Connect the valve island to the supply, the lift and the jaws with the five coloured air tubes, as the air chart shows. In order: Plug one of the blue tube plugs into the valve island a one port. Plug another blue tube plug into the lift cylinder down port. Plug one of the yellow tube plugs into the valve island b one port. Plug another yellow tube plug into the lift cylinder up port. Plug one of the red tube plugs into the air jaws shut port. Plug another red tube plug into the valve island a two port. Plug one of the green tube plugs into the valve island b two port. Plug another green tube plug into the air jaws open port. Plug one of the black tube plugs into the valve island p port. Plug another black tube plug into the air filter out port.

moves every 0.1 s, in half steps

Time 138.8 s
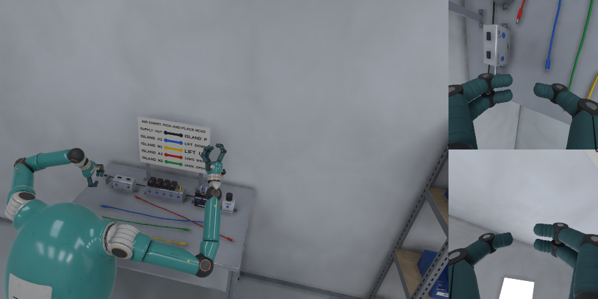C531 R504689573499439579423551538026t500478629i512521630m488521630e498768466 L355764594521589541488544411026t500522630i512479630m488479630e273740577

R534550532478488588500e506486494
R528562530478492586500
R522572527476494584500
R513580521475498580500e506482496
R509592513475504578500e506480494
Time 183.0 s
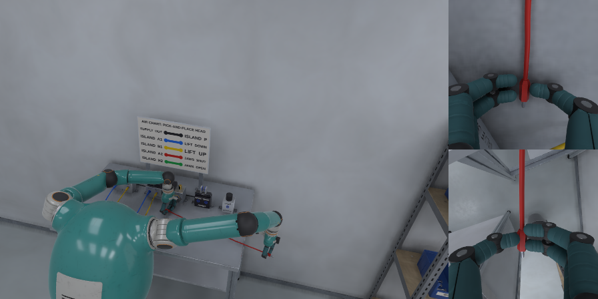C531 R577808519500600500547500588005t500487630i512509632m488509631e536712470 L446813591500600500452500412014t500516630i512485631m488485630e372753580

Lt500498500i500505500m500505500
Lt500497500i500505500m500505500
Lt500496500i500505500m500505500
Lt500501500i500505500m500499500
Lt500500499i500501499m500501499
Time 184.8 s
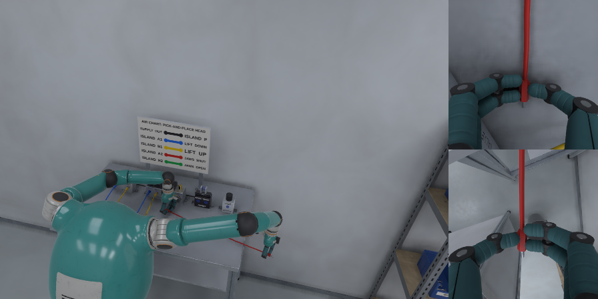C531 R577808519500600500547500588005t500487630i512509632m488509631e536712470 L446813591500600500452500412007t500514629i512490630m488489630e372753580

R500498502500498500500t500514491 L500494500500502500500
R500492506500494500500 L502482500500506500500m500503499
R499482512502486500500 L504466498500510500500t500497499i500503499m500503499
R493468520502476500500 L506450494500516500500t500496499
R486456527500466500500 L503442488498522500500t500496498i500504498m500503499
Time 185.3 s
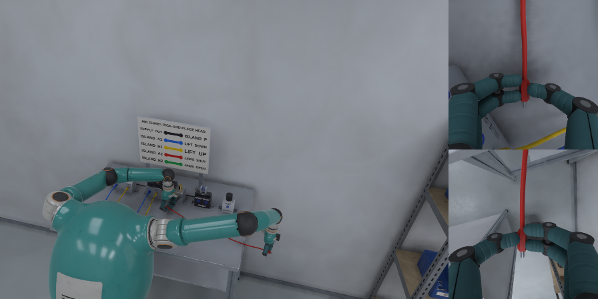C531 R577804522500600500538499592005t500487630i512509632m488509631e536711469 L447806591500600500445500416006t500514629i512490631m488490630e373749581

R468446536500458502500 L493438480498528500500t500495498i500505497m500504498
R449442540500452502500 L478434473500534500500i500506497m500505498
R431436545500446500500 L466434468500538500500t500494497
R421434547500442500500 L459434463498540500500
R417434548500440500500 L457436461498542502500t500493496i500507496m500506497e463460513
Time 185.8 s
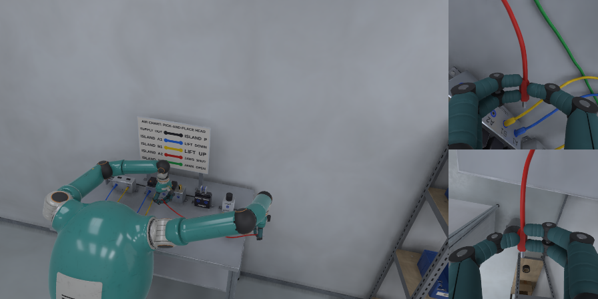C531 R562788533500600500493500600005t500487630i512509632m488509631e534707468 L440788583500600500422500438006t500513629i512490631m488490631e366741584

R417436548500440500500 L457436461500542502500i500508495e463440511
R417434548500440500500t500515490i500487491m500487492 L455434461500540502500t500492496m500507496e462440509
R415438546500442502500 L458436465498540500500i500509495e464444504
R413448548500444502500i500486491m500486492 L464448474498540500500t500491495m500508496e468448500
R409460550500446502500t500516489m500485491 L473460488498538500500i500509494e476462500
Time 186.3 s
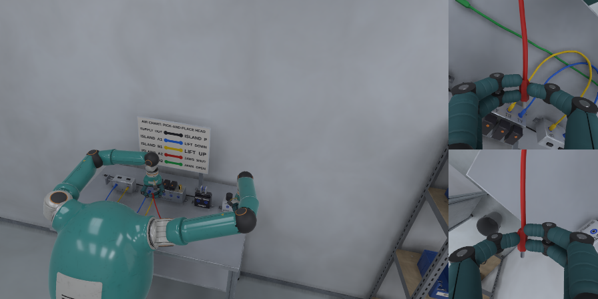C531 R539771546500600501441499581005t500487629i512509632m488509631e535709471 L429772574500600501404501472006t500513629i512491631m488490631e356726586

R403484553498450500500t500517489i500485490 L486482507498534502500t500490495i500510494
R397502555498452500500e517556579 L495500522498532502500t500490494i500510493m500509495
R396506557500454502500e510554588 L502504532498532500500t500489494i500511493
R393508555500454502500 L500508532498530500500
R393512553500456502500 L502512532500530500500t500488493i500512492m500510494
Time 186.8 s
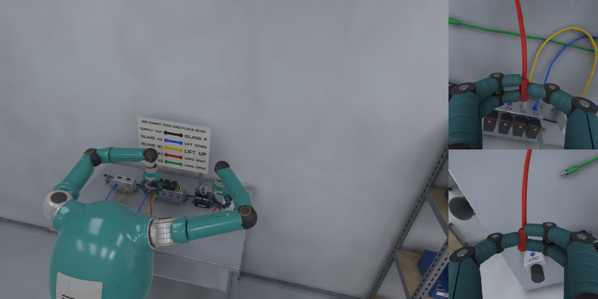C531 R512771561500600500412500547004t500488630i512509632m488510631e539724492 L427771579500600499400500502006t500513630i512491632m488490631e354726586

R399512555502458502500 L504514534502530500500
R421532553500466502500 L506532536500524500500
R443552552500476502500 L509552540500516500500t500487492i500513491m500511493
R471572550500488500500 L515574541500508500500
R491584549t500518488i500484489m500483490 L519586543
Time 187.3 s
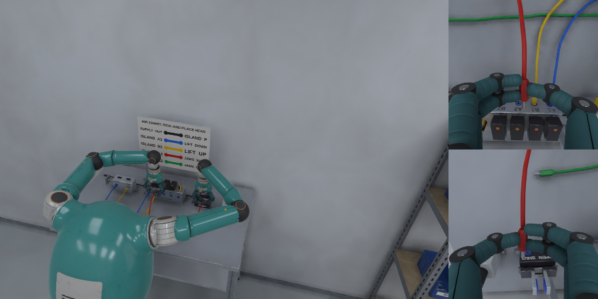C531 R494781575500600500402500521004t500488630i512509632m488510631e534737513 L430782589499600499402500521005t500513630i512491631m488490631e356733586

R501588548t500519486i500483488m500483489 L517590545m500512493e516542495
R503584548 L517584545t500486491i500514490m500513492e518536495
R505564546 L513564543t500485491i500515490
R507548542 L511548539t500485490i500515489
R506522534 L508522532t500484490m500514491
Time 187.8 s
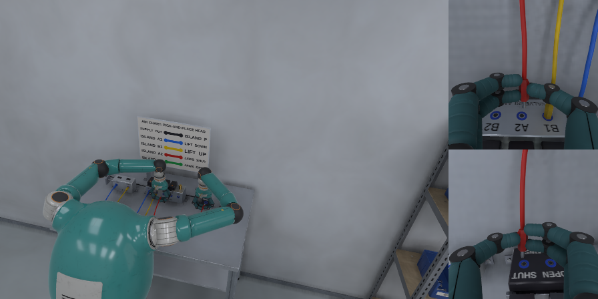C531 R495800588500600500402500521004t500488630i512509632m488510631e529747521 L434801601499600499402499521005t500513630i512491631m488490631e361742585

R503512520 L503512520i500516489
L503506510
R500500502 Lt500483489i500517488m500515491
hold
hold
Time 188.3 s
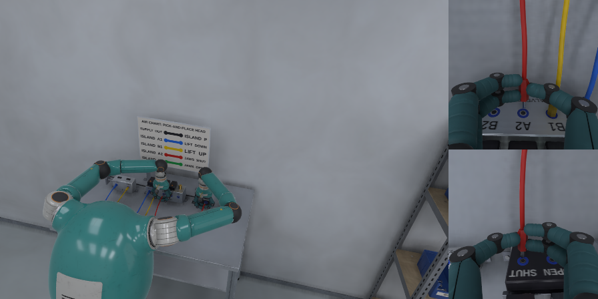C531 R495802591500600500402500521004t500488630i512509632m488510631e528748523 L434803604500600500402500521005t500512629i512490632m488490631e363743585

R502502502500496500500 L498498502502504500500i500517487m500516490
R504504504500492502500 L498498504502508498500t500486491i500515489m500513491
R504506506500492502500 L501500508500506498500t500488493i500513490m500512493
R503504510500496500500 L503500510
R503502512 L503500510
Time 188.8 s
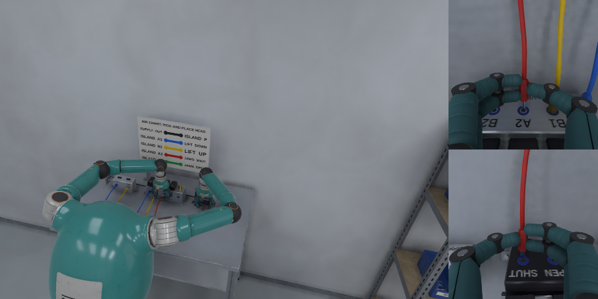C531 R496803592500600500401500517004t500488630i512509632m488510631e528749524 L434803605500600500403500525005t500513630i512491632m488490631e362743585

R503498510 L503498510
R501500510 L503500510
R501500510 L503500510
R503500510 L503500510
R503500512 L503498512
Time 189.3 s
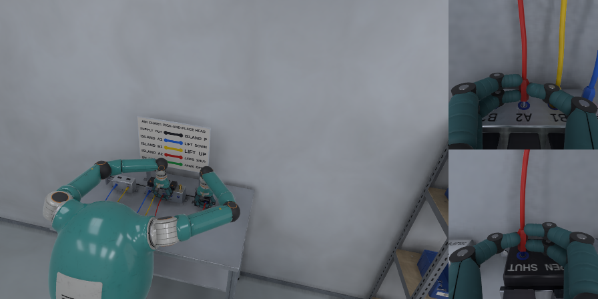C531 R496803594500600500401500516004t500488630i512509632m488510631e526749525 L435803608500600500403500525005t500513630i512491632m488490631e364743584

R503500516 L503500514t500486492i500515489m500513492
R503500518 L503500518t500485490i500516488m500514491
R503500516 L503500518t500483489i500518487m500516490
R503500518 L503498520
R505500522 L503500522502500500500
